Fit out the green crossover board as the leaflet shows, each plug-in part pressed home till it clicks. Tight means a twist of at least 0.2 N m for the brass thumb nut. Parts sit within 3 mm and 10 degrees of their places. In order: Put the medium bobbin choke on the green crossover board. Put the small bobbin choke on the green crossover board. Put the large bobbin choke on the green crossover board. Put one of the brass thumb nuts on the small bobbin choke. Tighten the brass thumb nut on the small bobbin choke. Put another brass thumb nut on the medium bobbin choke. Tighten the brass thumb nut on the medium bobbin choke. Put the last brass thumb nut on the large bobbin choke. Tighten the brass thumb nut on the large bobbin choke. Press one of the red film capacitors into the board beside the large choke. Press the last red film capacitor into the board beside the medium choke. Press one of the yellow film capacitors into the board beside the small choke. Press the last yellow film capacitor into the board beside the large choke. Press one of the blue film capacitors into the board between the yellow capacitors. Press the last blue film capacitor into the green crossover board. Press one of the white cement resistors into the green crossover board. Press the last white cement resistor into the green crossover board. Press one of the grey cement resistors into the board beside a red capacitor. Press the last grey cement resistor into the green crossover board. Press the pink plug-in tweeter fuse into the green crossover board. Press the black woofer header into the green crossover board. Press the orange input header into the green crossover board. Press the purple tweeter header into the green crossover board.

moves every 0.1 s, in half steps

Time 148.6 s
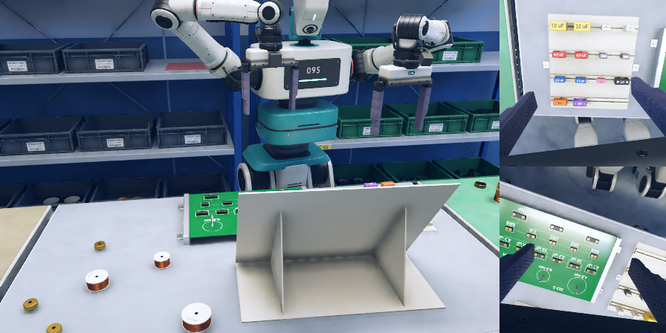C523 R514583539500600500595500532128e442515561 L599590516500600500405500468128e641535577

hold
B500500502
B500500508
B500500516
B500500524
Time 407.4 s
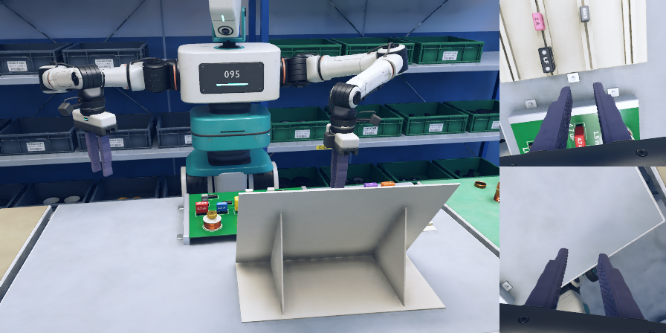C523 R395621515500600500418500558040e347566571 L564631509500600500515500401030e608551569

L598504496
L589512497
L576522498
L548532498
L520534499
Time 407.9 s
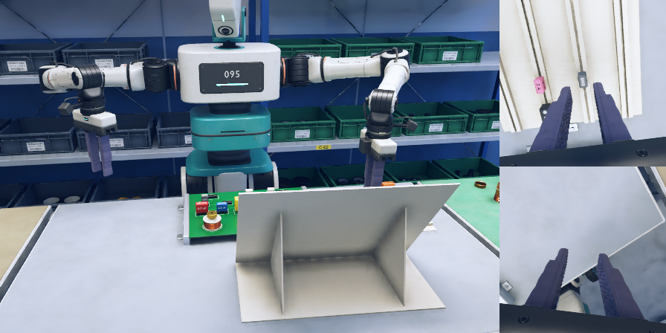C523 R395621515500600500418500558040e347566571 L585635509500600500515500401030e613556578

L505520498
L500506500
hold
L500500500
L500502500
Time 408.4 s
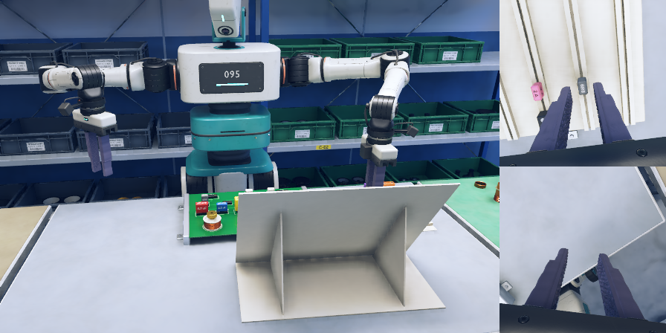C523 R395621515500600500418500558040e347566570 L586639509501600500515500401030e613557577

L500516500
L500530500e499500497
L502532501
L502528501
L500518500
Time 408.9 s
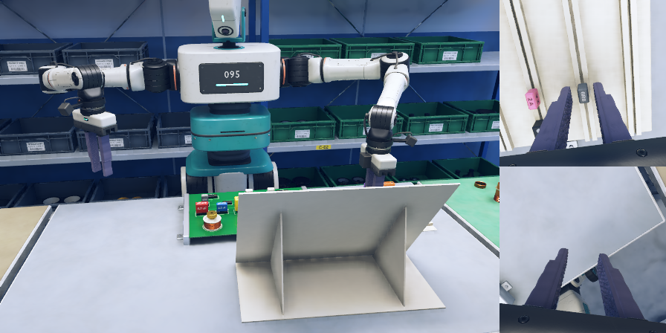C523 R395621515500600500418500558040e347566570 L586646509501600500515500401030e612558576

hold
hold
L500500500499500502470
hold
L500500500500500500500
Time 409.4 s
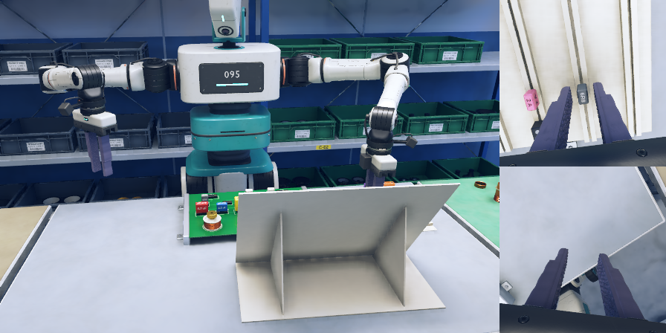C523 R395621515500600500418500558040e347566570 L586646509500600500515500401019e613559576

hold
hold
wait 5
L499478502
L493456502
L469448507
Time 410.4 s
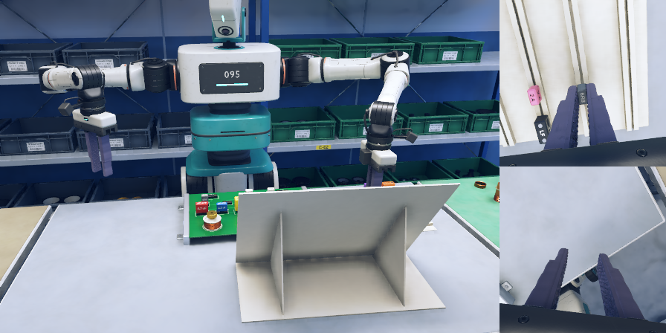C523 R395621515500600500418500558040e347566570 L586642509500600499515499401012e613557577

L443450514
L418470521
L403490526
L397500526e479484461
L395500525e473480455
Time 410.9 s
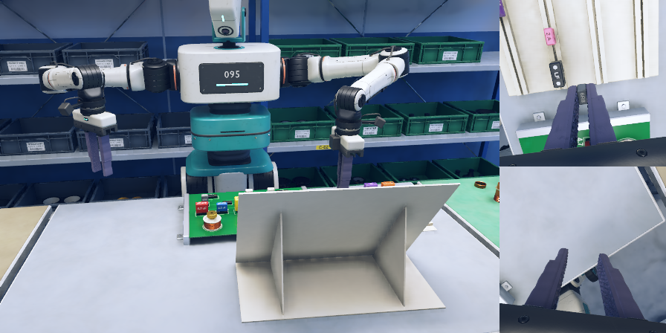C523 R395621515500600500418500558040e347566570 L563635515501600500515499401012e610553572

L397500526
L398500524
L402500524
L413502524
L438510516
